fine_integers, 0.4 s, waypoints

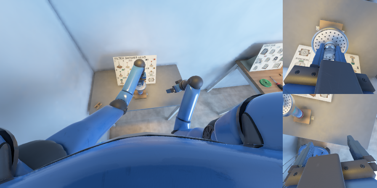R 458 -299 275, 41 15 -90, 34 -94 0, 94. L 582 -56 206, 0 0 -100, 2 100 0, 31. Base. Camera 95 -8 905, 48 -6 -88, -12 -99 0
45765,-29937,27482,-29422,-5190,-6791,9400,58188,-5590,20599,338,31406,-71,3068,0,0,0

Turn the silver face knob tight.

45760,-29915,27497,-29423,-5192,-6798,9400,58222,-5544,20608,3407,31224,-67,4068,10,1,1
